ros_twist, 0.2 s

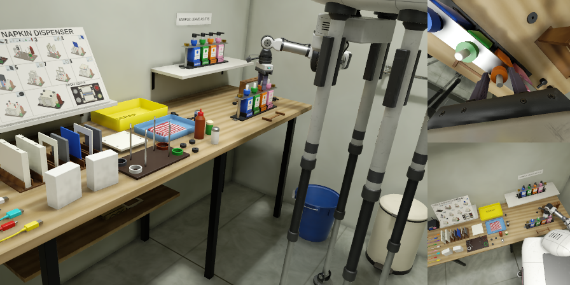R 666 -88 133, 0 0 -100, 94 -33 0, 43. Base. Camera -704 1291 581, 72 -58 -38, -60 -80 8

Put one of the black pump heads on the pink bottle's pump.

twist: {linear: {x: 0.000, y: 0.000, z: 0.090}, angular: {x: 0.00, y: 0.00, z: 0.00}}
gripper: {position: 0.043}
cmd_vel: {linear: {x: 0.000, y: 0.000}, angular: {z: 0.00}}
